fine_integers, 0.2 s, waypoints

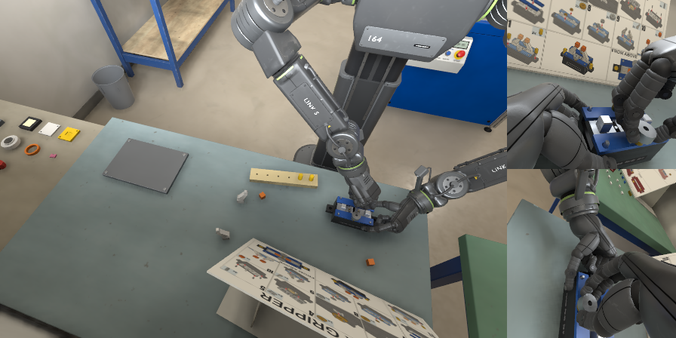R 486 -2 62, -1 -1 -100, 45 89 -1, 15, tips 11 26 104, 20 52 105, 6 54 105, -8 35 48, -18 35 43. L 511 34 29, 0 -85 -53, -100 0 0, 35, tips 13 -7 104, 13 -72 105, 5 -37 53, -8 -36 47, -19 -35 43. Base. Camera 855 -162 677, -52 -17 -84, -30 95 -1
48584,-198,6183,-7274,-30503,213,1465,1095,2577,10361,2018,5225,10458,559,5377,10464,-824,3495,4801,-1811,3454,4298,51098,3424,2896,16025,-16093,8883,3536,1311,-693,10434,1294,-7231,10535,533,-3746,5264,-839,-3618,4685,-1863,-3473,4273,0,0,0

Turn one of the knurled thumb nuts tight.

48742,-264,6215,-14697,-27742,135,0,1395,4277,9861,1818,4525,10258,459,4478,10164,-831,3487,4799,-1786,3472,4274,51094,3383,2952,16033,-16086,8880,2043,1461,-2041,10330,1398,-5850,10433,531,-3748,5255,-899,-3567,4692,-1774,-3474,4310,10,-1,1
